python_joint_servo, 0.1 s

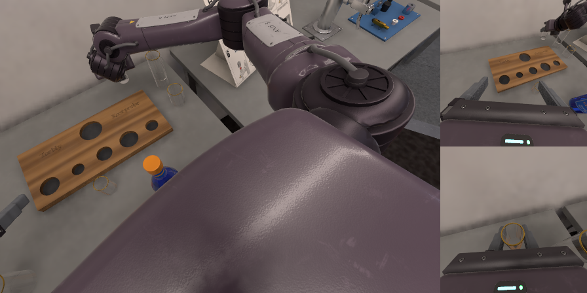R joints 75 36 -89 77 -46 -52 -46, 713 -235 109, 71 -29 -65, -38 -93 0, 36. L joints 92 92 -99 138 -32 -11 -89, 464 190 218, 64 -47 -61, -59 -80 0, 110. Torso joints 781. Base. Head -50 64. Camera 96 -46 611, 28 -33 -90, -76 -65 0
right.servo_j([1.315, 0.626, -1.546, 1.351, -0.807, -0.899, -0.806])
right.gripper.move(0.036)
left.servo_j([1.602, 1.605, -1.731, 2.413, -0.565, -0.193, -1.549])
left.gripper.move(0.110)
torso.move(0.781)
base.move(0.000, 0.000, 0.000)
head.move(-0.866, 1.118)

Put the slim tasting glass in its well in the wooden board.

right.servo_j([1.331, 0.657, -1.593, 1.477, -0.744, -0.865, -0.880])
right.gripper.move(0.031)
left.servo_j([1.602, 1.604, -1.731, 2.412, -0.566, -0.194, -1.548])
